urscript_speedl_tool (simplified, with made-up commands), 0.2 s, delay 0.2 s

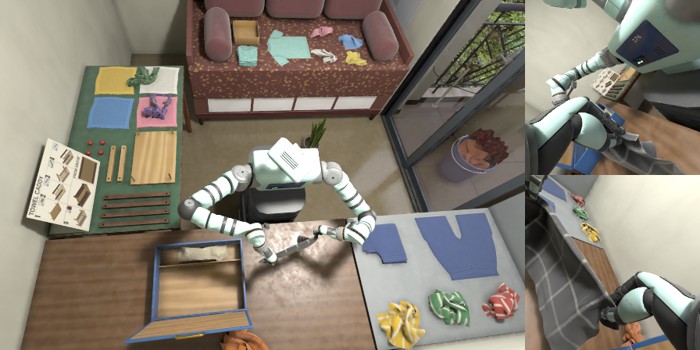R 160 1338 255, 6 100 -6, 68 -9 -73, 0, tips 12 31 105, 18 42 105, 3 41 106. L 389 1337 386, -29 95 8, 93 30 -20, 0, tips 9 -33 104, 20 -36 103, 3 -43 106. Base. Camera 1580, 8 89 45, 100 -9 0

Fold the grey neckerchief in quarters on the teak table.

right: speedl(in_tool([-0.010, 0.194, 0.017, 0.00, 0.03, -0.44]), a=5)
right: rq_move(255)
right: set_thumb([0.000, 0.000, 0.000])
right: set_index([0.000, 0.000, 0.000])
right: set_middle([0.000, 0.000, 0.000])
left: speedl(in_tool([0.013, -0.008, 0.000, -0.11, 0.18, 0.03]), a=5)
left: rq_move(255)
left: set_thumb([0.000, 0.000, 0.000])
left: set_index([0.000, 0.000, 0.000])
left: set_middle([0.000, 0.000, 0.000])
set_base([0.000, 0.000, 0.00])
